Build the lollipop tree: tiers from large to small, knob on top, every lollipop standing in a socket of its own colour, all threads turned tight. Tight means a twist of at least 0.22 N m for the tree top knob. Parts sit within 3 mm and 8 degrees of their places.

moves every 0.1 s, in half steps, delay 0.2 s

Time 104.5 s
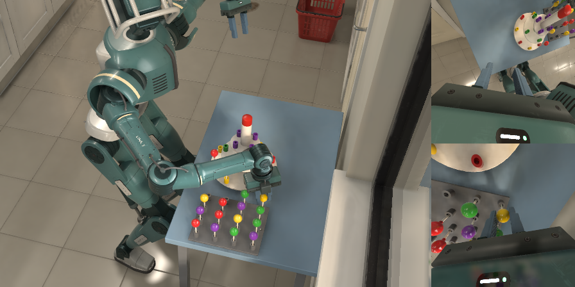C547 R544876546510600501597490523026e466822524 L527807677518591462428485432044e505796761

R499452501500498500500
R497450506500496500500
R482452519500492500500
R464450541500486500500
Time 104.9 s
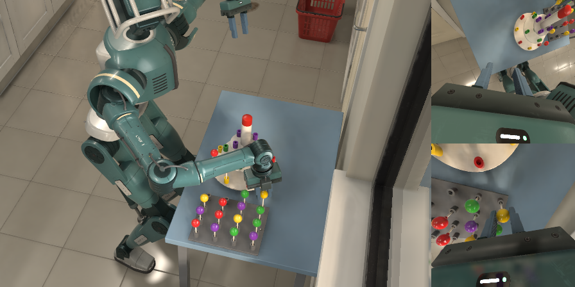C547 R544869546510600501597490524026e467819523 L527807677518591462428485432044e505796761

R446446560500482500500
R438446568500480503500
R436450569500478503500
R436450575501476501500
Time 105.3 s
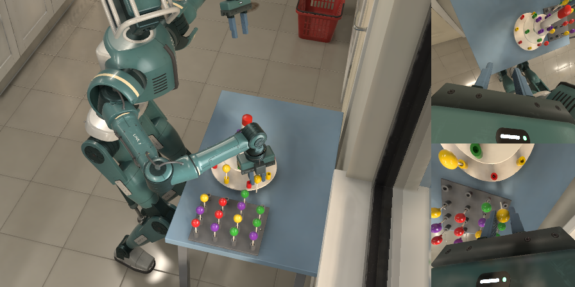C547 R535857556510599502593490534026e463815521 L527807677518591462428485432044e505796761

R434452576501474501500
R434456579501474501500
R438462587501474501500e521470511
R444472592501474501500e530462515 Le500500500
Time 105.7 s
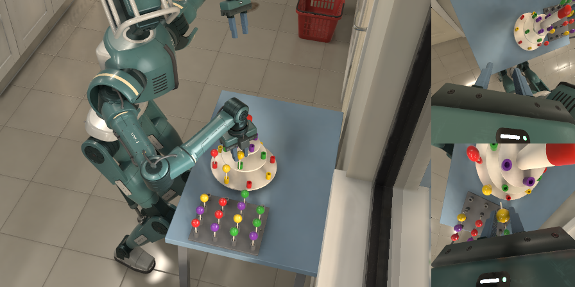C547 R521846572509599504585490551026e464812521 L527807677518591462428485432044e505796761

R453492594501476501500e543478529
R468514595501476501500e554502538 Le504506499
R486538589500478500500
R498564581500478500500
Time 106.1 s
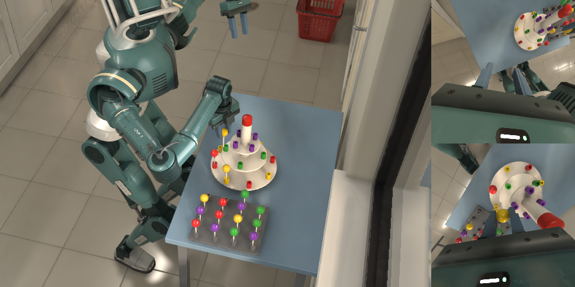C547 R510842592508600506574490566026e473807526 L527806677518591462428485432044e505796761

R504572564503480500500
R504572540503484500500
R502558520501488499500
R501544507
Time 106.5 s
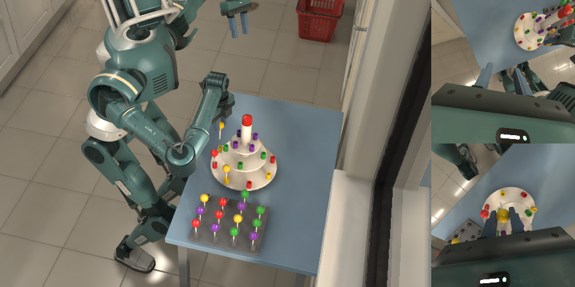C547 R509856608506600507563490577026e481815535 L527807677518591462429485432044e506797760

R501526501500498500500
hold
R500502500
hold
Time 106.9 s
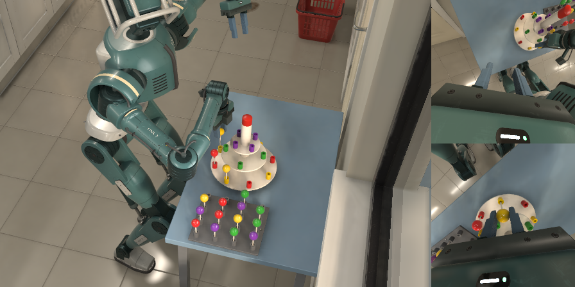C547 R510864610506599508560490580026e480818535 L527807677518591462428486432044e506797761

hold
R500502503493500495500
R501506504488500492500
R500510503
R499516501
